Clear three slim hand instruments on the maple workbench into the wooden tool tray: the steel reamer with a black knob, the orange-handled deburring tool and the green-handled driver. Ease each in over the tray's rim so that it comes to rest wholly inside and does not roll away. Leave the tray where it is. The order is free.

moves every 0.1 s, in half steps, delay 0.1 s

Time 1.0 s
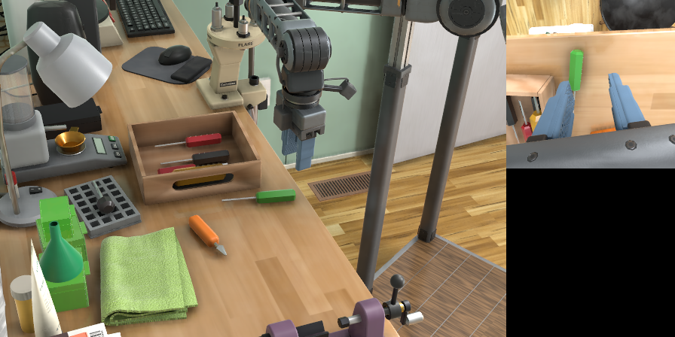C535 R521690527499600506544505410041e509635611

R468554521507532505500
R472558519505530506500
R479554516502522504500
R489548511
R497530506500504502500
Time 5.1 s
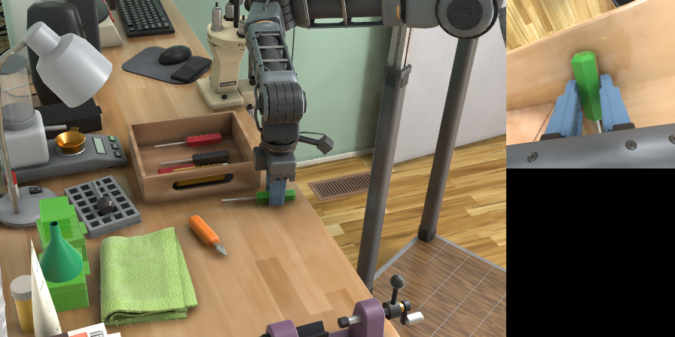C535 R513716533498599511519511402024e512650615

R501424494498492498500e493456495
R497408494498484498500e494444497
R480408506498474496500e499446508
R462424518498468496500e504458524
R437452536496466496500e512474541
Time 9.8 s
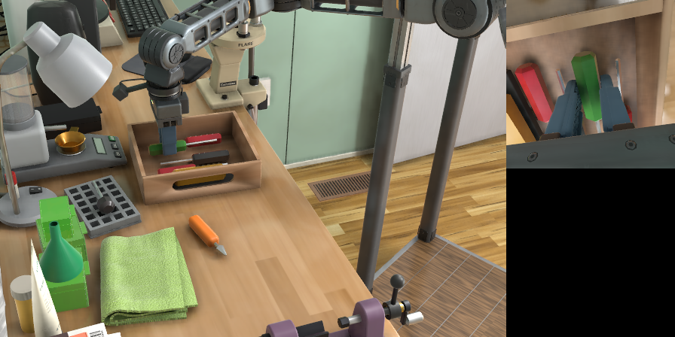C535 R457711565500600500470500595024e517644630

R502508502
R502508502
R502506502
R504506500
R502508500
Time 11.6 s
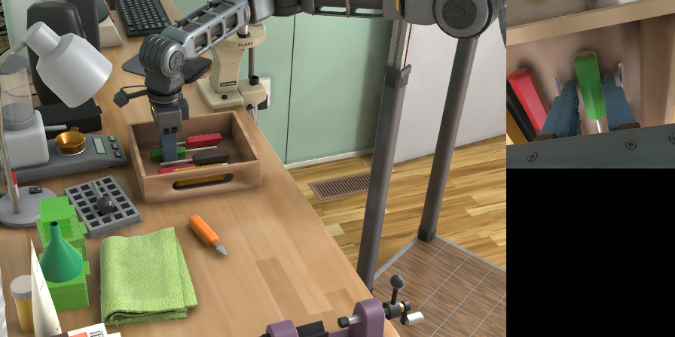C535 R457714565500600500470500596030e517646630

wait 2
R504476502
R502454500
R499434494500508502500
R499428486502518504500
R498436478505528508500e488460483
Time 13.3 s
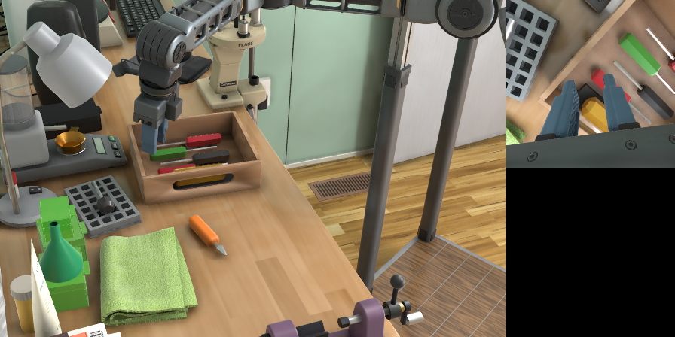C535 R452695543486598511536495593030e510635612

R493494452499538514500
R493496452499536514500
R491496453497536514500
R493496452498536516500
R491494453498536516500
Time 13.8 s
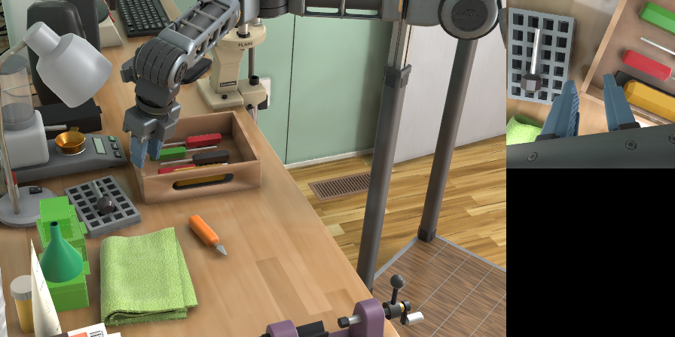C535 R450694531478596516565502576030e507635598

R489496451498536516500e496496438
R485500449498534516500
R475508448497526514500
R463518449497516508500
R460526466498508504500
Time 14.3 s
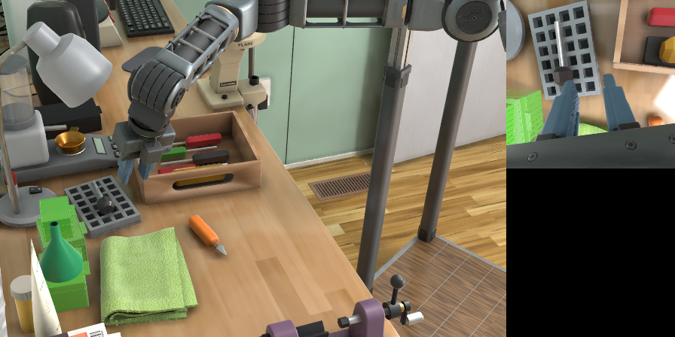C535 R445695517471593522584514552030e506635582

R464524483
R478514498
R492504501
hold
hold
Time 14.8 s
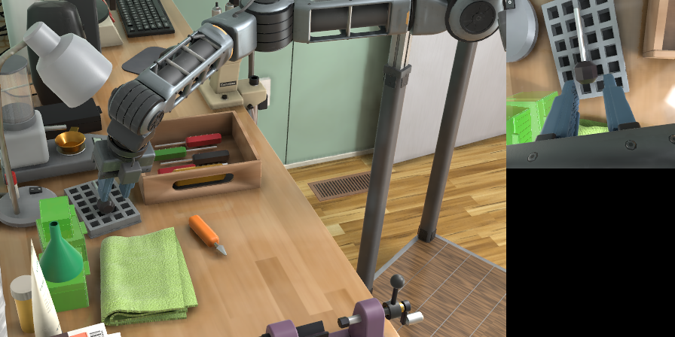C535 R437701513471593523586515549030e507639571

R502496502500500500508
R498498502
R496502502
R494504503500502502500
R492504505
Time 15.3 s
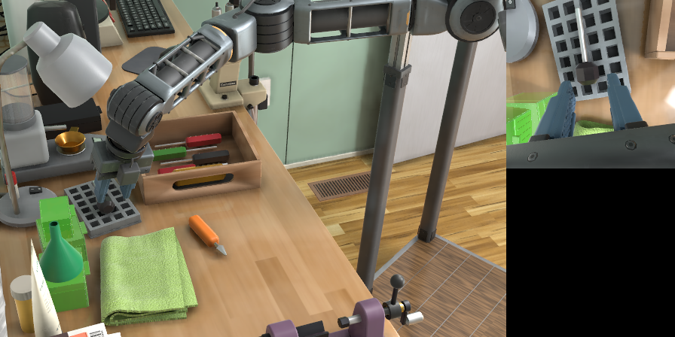C535 R437701513471593523586515549038e507640571

R494504505
R496506504
R498506502
R498506504
R498506504
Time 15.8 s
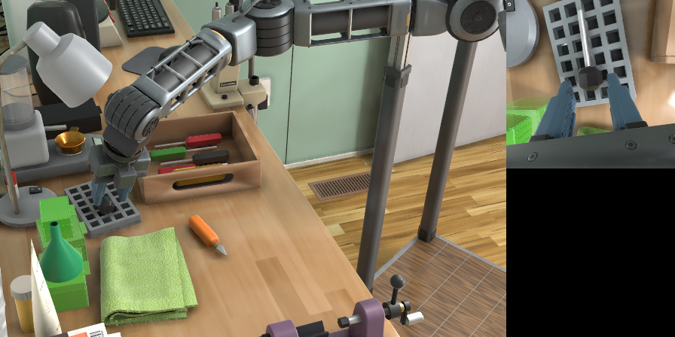C535 R435704513470593523586516548038e508641570

R498508504
R500508502
R500508504
R498506504
R498506504
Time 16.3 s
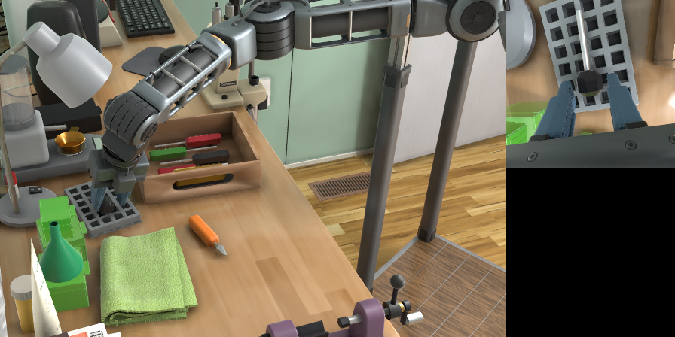C535 R434707514470593523586516548038e508643570

R498506502
R498508502
R498508504
R500506504
hold
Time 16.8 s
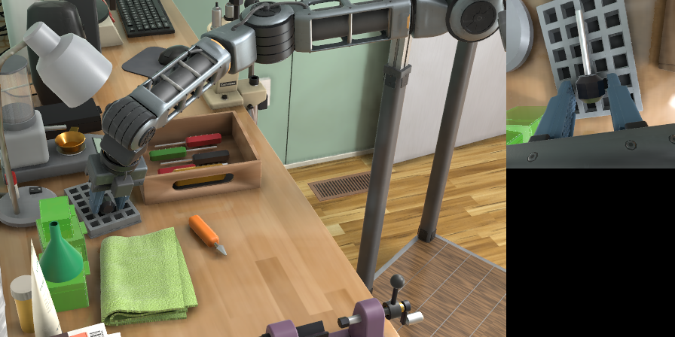C535 R433710515470593523586516548038e508644569

hold
hold
R502496500500500500462
hold
hold
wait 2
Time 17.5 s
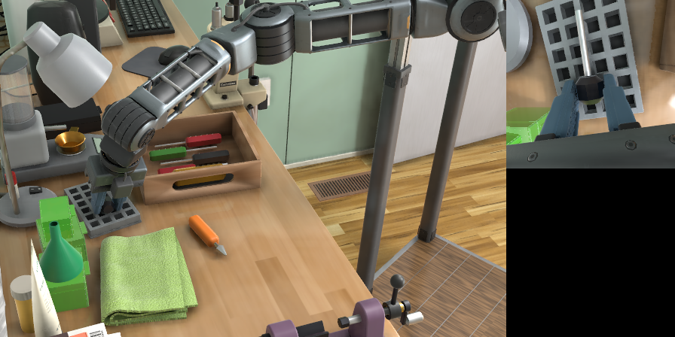C535 R433710515470593523586516548026e508645569

hold
R502500502
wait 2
R508480497e500484498
R517458492500502500500
R530432495500504498500
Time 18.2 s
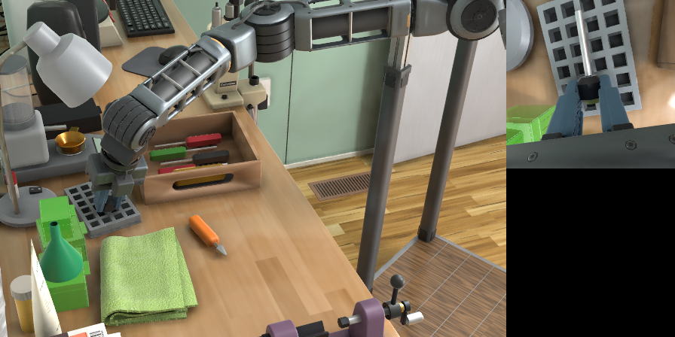C535 R434707514470593523586516548023e508644569

R545424504500508496500
R561426528499514494500
R577446551501516492500e494474577
R584468572501518492500e495486589
R585482582503518492500e502494596
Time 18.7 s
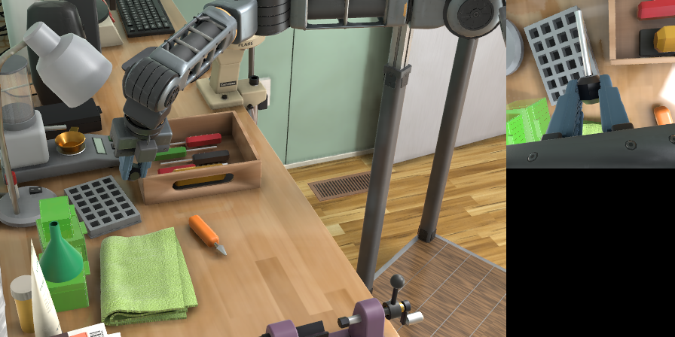C535 R448692520476594525591512540023e506635581

R585490588503520492500e506484596
R585490588503520490500
R585488588503520490500
R585494586503518492500
R580506580503518492500
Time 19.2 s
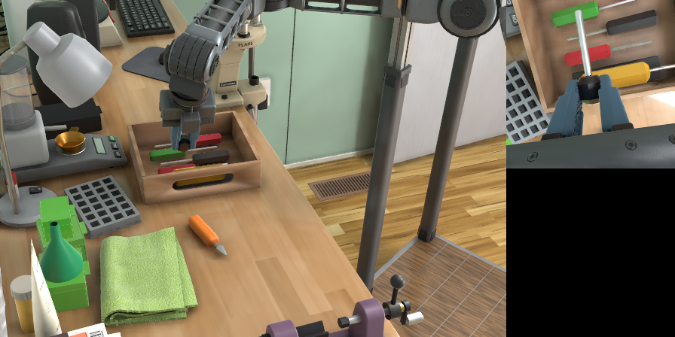C535 R470690542487594530597505524023e508633606

R574522573505518491500
R554546553503514494500
R533564531502508498500
R515562513502504498500
R507546505
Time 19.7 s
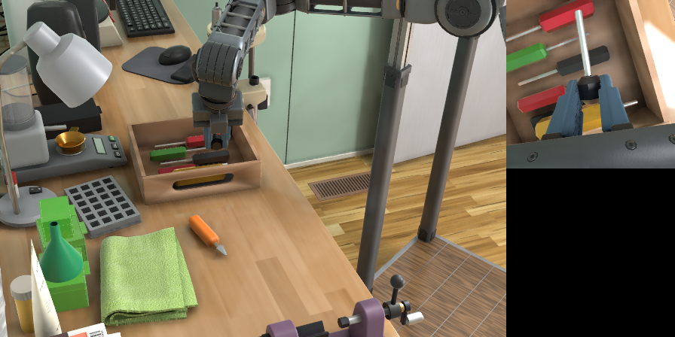C535 R483701556495594533599501513023e513642621

R502522502
hold
hold
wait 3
R504498500
hold
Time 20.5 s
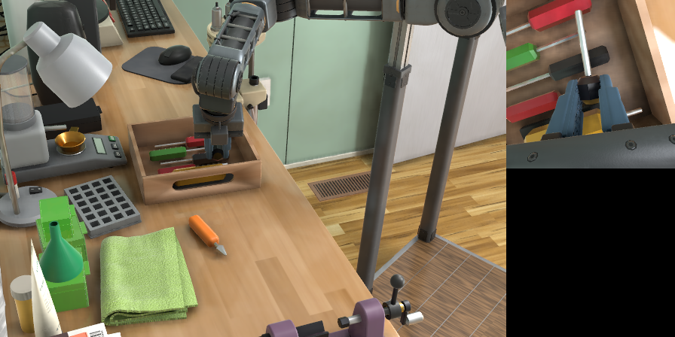C535 R484706556496594534599500513023e513646621

R504496500
hold
R502496500
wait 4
R502500500
R502506500e498490498
R504508500e498486500
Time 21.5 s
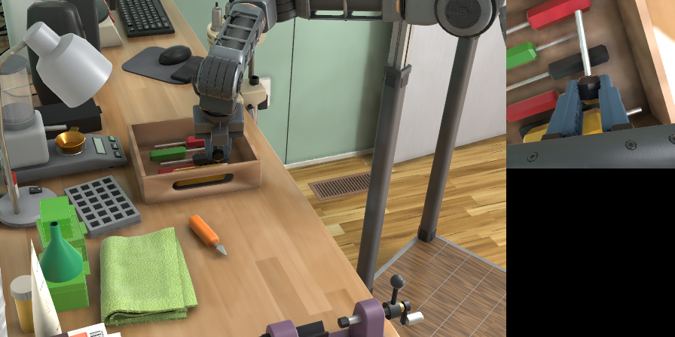C535 R484707556496594534599500513023e513646620

R502508502e498486498
R502508502e498490496
R502508500e498488498
R502508500e498492496
R502506500e498490496
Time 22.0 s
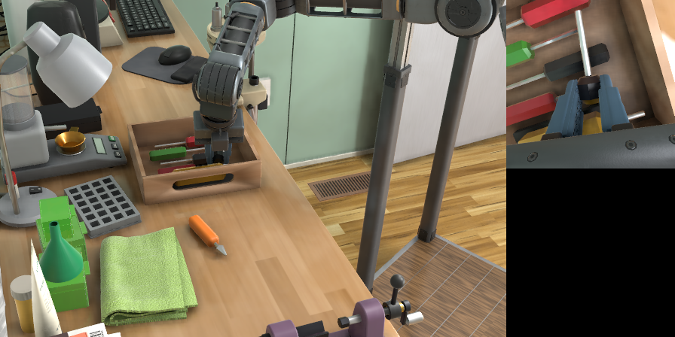C535 R484710556496594534599500513023e513643620

R502496500e500500500
R502496502
hold
hold
hold
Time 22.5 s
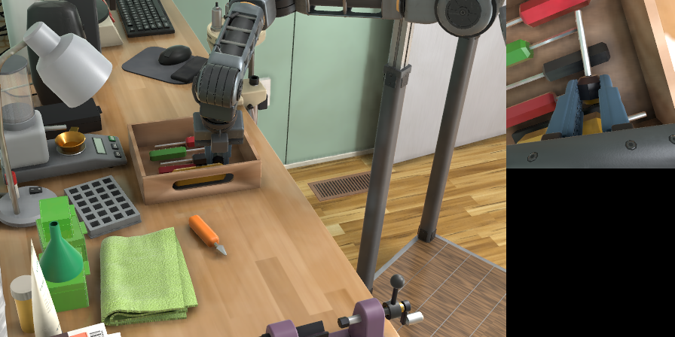C535 R484710556496594534599500513023e513642620

hold
R502496500500500500517
hold
hold
hold
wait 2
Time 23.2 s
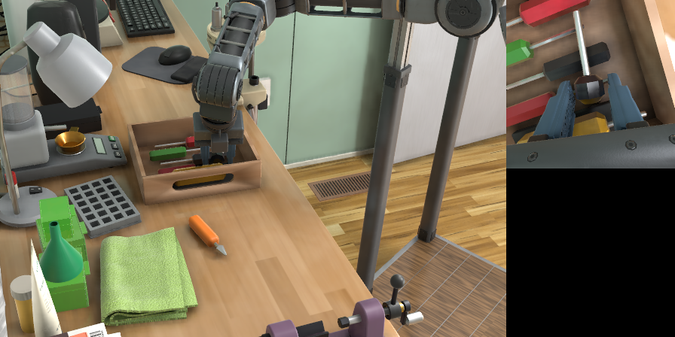C535 R484710556496594534599500513040e513642620

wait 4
R502498502
hold
R502496502
R502496502
hold
hold
R502484500e498480500
R502464500e496454498
R502440498e496432498
R502420496498498500500e500410498
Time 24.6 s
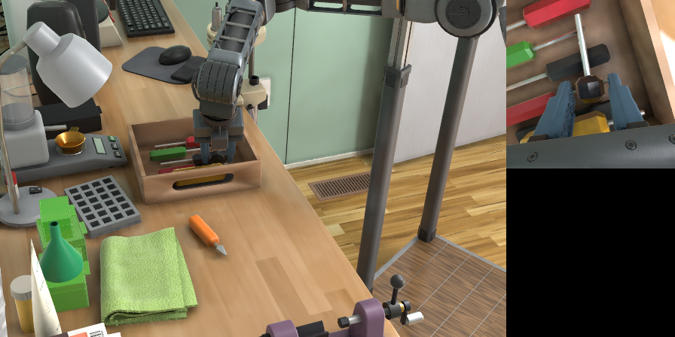C535 R484707556496594534599500513040e512638620

R502420480494494499500e499422490
R502434456489488495500
R499466430487480491500
R497500410483476490500
R498518396481474490500e482532439
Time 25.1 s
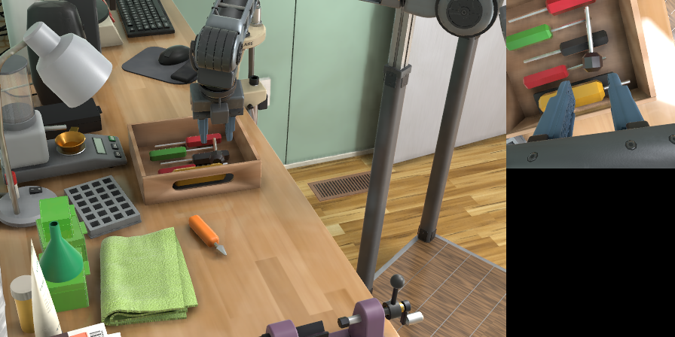C535 R483692547496596527598498522040e511624616

R497526390479472492500e483532433
R497530390477470494500
R497530390477470494500
R498534398480474496500e494556438
R499542408484478498500
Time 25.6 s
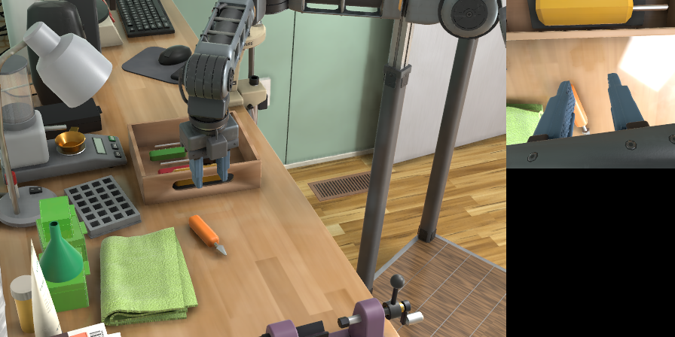C535 R482699519499600509589497546040e507634599

R500546436488486499500
R501544468
R499530492
R502514500
hold
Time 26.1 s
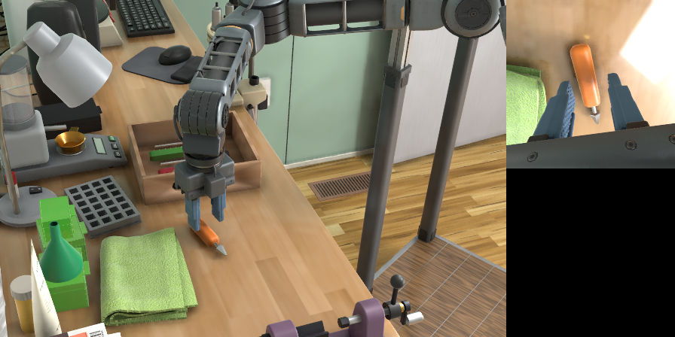C535 R481710504500600500583500556040e507644589

hold
hold
hold
R500496502
hold
R500496502
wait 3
R500498502500498500500
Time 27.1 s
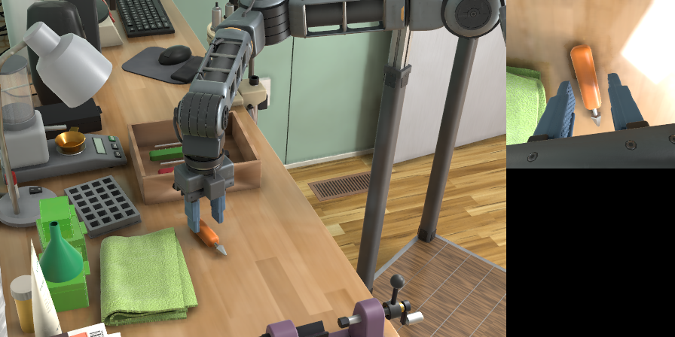C535 R481710504500600500583500555040e507645589

R500504500500496500500
R500508500500496500500
R500508500500496500500
R500508502
R500508502
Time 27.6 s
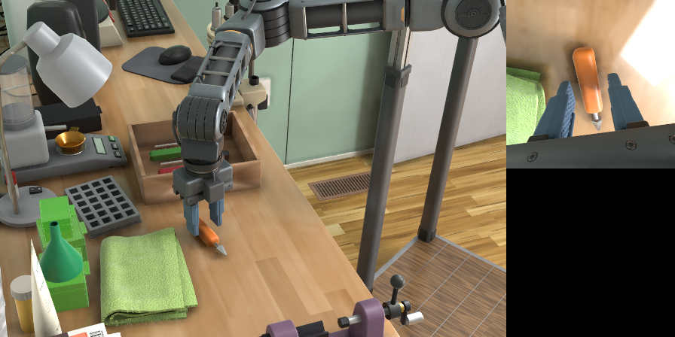C535 R480712504500600500581500558040e507646589

R502508502
R502508500
R502508500
R502508500
R502508502
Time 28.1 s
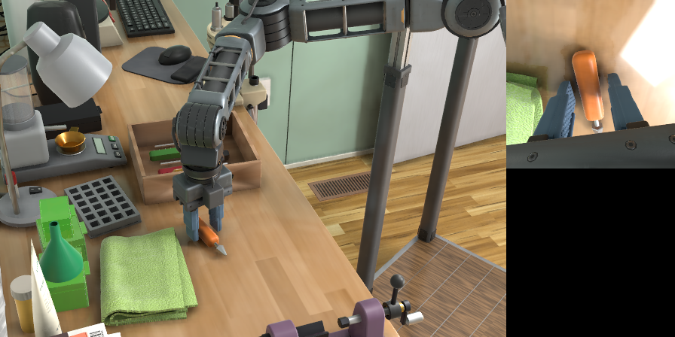C535 R480716504500600500581500558040e507647589

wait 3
R502496500
hold
R502496498
hold
hold
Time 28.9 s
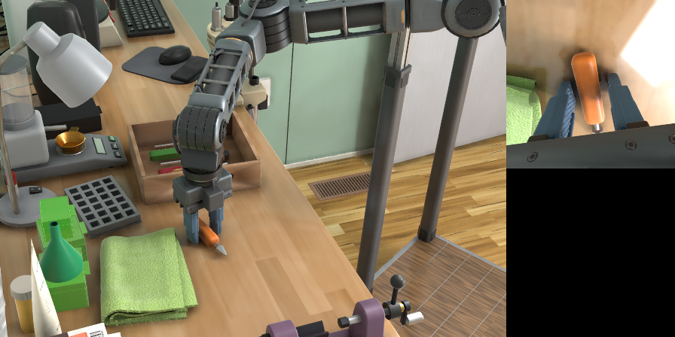C535 R480717504500600500581500558040e508648588

hold
R504496500500500500460
hold
hold
hold
hold
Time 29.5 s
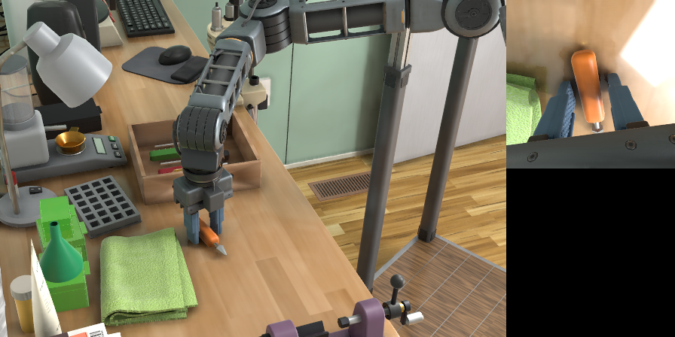C535 R480717504500600500581500558036e508648588

hold
hold
hold
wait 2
R502478502e498484502
R500456504e497472506
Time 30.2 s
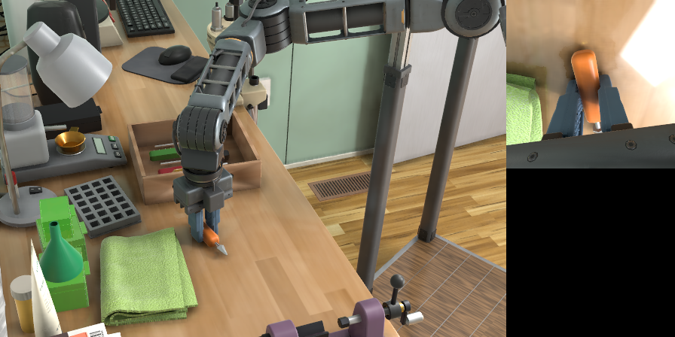C535 R480717504500600500581500558022e508648588

R499430510498502502500e495462515
R500420520500506500500e496456520
R496420545500510500500
R493434569500512500500
R489454592500514500500
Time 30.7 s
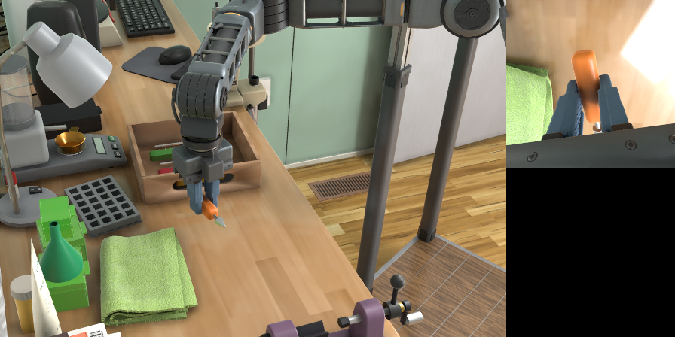C535 R479701509499600500584501555022e507639594

R488470602500514500500
R488480606500512498500e521490592
R488480606500514498500e525490590
R488480606500514500500e526490582
R488482606502514500500e530490581
